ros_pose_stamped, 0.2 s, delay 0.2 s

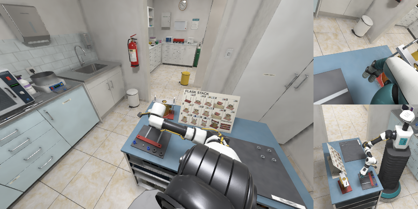R 412 -460 984, 1 -1 -100, 83 -56 1, 64, tips 15 7 125, 23 86 125, 6 86 125, -10 40 66, -22 39 59. Base. Head -51 38. Camera 46 -73 1558, 50 -61 -62, -77 -63 0
pose: {position: {x: 0.4117, y: -0.4603, z: 0.9845}, orientation: {x: 0.882, y: 0.471, z: 0.002, w: 0.007}}
gripper: {position: 0.0639}
thumb: {thumb_x: 0.0148, thumb_y: 0.0072, thumb_z: 0.1245}
index: {index_x: 0.0234, index_y: 0.0863, index_z: 0.1252}
middle: {middle_x: 0.0061, middle_y: 0.0860, middle_z: 0.1251}
ring: {ring_x: -0.0101, ring_y: 0.0402, ring_z: 0.0660}
little: {little_x: -0.0217, little_y: 0.0390, little_z: 0.0594}
base: {forward: 0.0000, left: 0.0000, turn_left: 0.000}
head: {pan: -0.883, tilt: 0.663}

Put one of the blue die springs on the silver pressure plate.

pose: {position: {x: 0.3609, y: -0.3780, z: 0.9567}, orientation: {x: 0.828, y: 0.561, z: 0.001, w: 0.001}}
gripper: {position: 0.0643}
thumb: {thumb_x: 0.0147, thumb_y: 0.0069, thumb_z: 0.1245}
index: {index_x: 0.0236, index_y: 0.0868, index_z: 0.1252}
middle: {middle_x: 0.0062, middle_y: 0.0862, middle_z: 0.1252}
ring: {ring_x: -0.0101, ring_y: 0.0402, ring_z: 0.0663}
little: {little_x: -0.0211, little_y: 0.0388, little_z: 0.0593}
base: {forward: 0.0000, left: 0.0000, turn_left: 0.001}
